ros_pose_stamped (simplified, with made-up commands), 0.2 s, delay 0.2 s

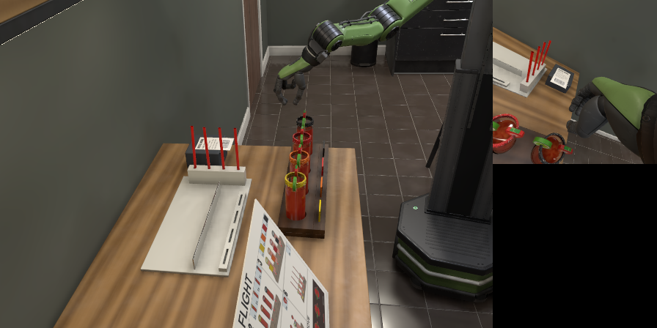R 544 -617 1050, 6 1 -100, 7 -100 0, 18, tips 16 31 123, 23 64 125, 6 64 124, -10 40 65. Base. Camera 1750 -259 1644, -77 -33 -55, -36 93 -6
pose: {position: {x: 0.5444, y: -0.6173, z: 1.0498}, orientation: {x: -0.999, y: -0.034, z: -0.032, w: 0.002}}
gripper: {position: 0.0178}
thumb: {thumb_x: 0.0155, thumb_y: 0.0312, thumb_z: 0.1230}
index: {index_x: 0.0234, index_y: 0.0638, index_z: 0.1247}
middle: {middle_x: 0.0062, middle_y: 0.0642, middle_z: 0.1244}
ring: {ring_x: -0.0097, ring_y: 0.0404, ring_z: 0.0648}
base: {forward: 0.0000, left: 0.0000, turn_left: 0.000}

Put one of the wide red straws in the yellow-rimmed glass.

pose: {position: {x: 0.5440, y: -0.6171, z: 1.0759}, orientation: {x: -0.999, y: -0.034, z: -0.032, w: 0.001}}
gripper: {position: 0.0194}
thumb: {thumb_x: 0.0151, thumb_y: 0.0292, thumb_z: 0.1248}
index: {index_x: 0.0237, index_y: 0.0649, index_z: 0.1254}
middle: {middle_x: 0.0063, middle_y: 0.0649, middle_z: 0.1260}
ring: {ring_x: -0.0097, ring_y: 0.0395, ring_z: 0.0658}
